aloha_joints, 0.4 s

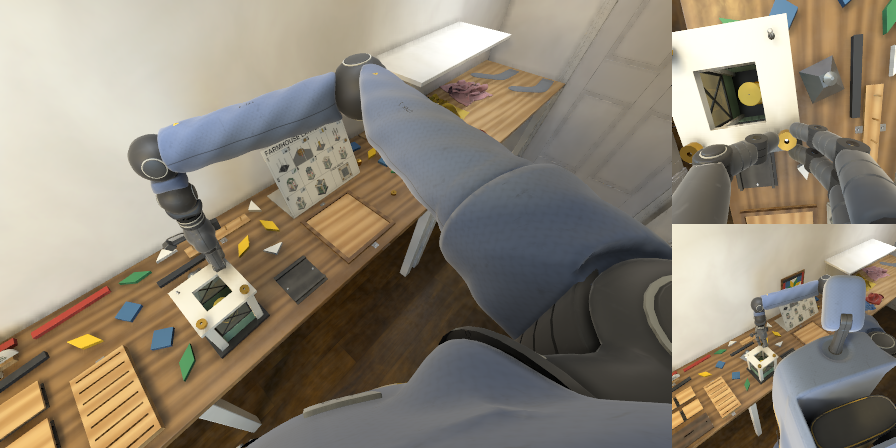R joints 85 12 -100 100 -80 -7 167, 667 104 207, 0 0 -100, 98 20 0, 12, tips 0 -18 175, 15 16 177, -15 17 178. Torso joints 892. Base. Camera 130 -34 903, 58 -26 -77, -40 -91 0
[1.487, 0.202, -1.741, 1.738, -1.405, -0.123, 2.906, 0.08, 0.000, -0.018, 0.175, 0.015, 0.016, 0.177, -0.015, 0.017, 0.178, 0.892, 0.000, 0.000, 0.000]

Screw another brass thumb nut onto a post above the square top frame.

[1.506, 0.197, -1.762, 1.738, -1.390, -0.103, 2.885, 0.00, 0.000, -0.016, 0.174, 0.015, 0.015, 0.177, -0.015, 0.015, 0.177, 0.891, 0.000, 0.000, 0.000]
